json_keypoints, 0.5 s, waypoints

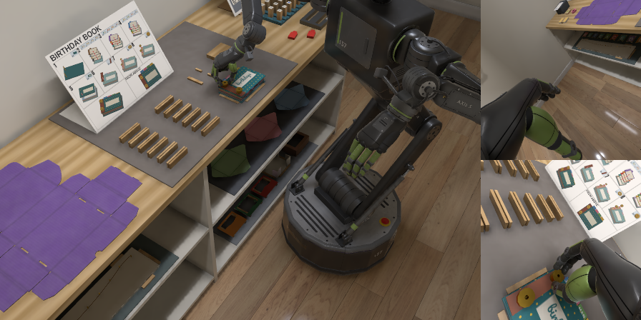R 379 -332 860, 1 0 -100, 84 -54 0, 17, tips 14 32 124, 24 64 125, 6 64 125, -10 40 61, -21 40 55. L 401 390 1099, 0 0 -100, -100 0 0, 96, tips 15 12 123, 21 -106 124, 4 -106 125, -13 -107 122, -28 -104 102. Base. Camera 1096 944 1990, -36 -59 -73, -85 53 -2
{"right": {"points": [378.0, -331.8, 979.9, 363.2, -321.4, 859.9, 394.3, -341.6, 860.0], "thumb": [13.8, 31.6, 124.3], "index": [23.7, 63.5, 125.3], "middle": [5.7, 63.8, 125.3], "ring": [-9.6, 40.2, 60.5], "little": [-21.1, 39.6, 54.8]}, "left": {"points": [400.4, 390.0, 1219.3, 342.8, 389.3, 1099.1, 458.8, 389.7, 1099.4], "thumb": [15.1, 12.0, 123.1], "index": [21.1, -105.7, 124.2], "middle": [4.0, -106.2, 125.3], "ring": [-12.5, -106.9, 121.5], "little": [-28.1, -104.4, 102.2]}, "base": [0.0, 0.0, 0.000]}

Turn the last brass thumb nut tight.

{"right": {"points": [379.4, -328.6, 979.1, 381.7, -317.6, 859.1, 379.0, -339.7, 859.1], "thumb": [15.8, 44.5, 120.4], "index": [22.7, 57.5, 123.7], "middle": [5.6, 57.4, 123.0], "ring": [-9.6, 41.2, 56.6], "little": [-21.2, 40.7, 52.2]}, "left": {"points": [401.6, 390.6, 1218.3, 343.7, 389.9, 1098.2, 459.7, 390.4, 1098.4]}}
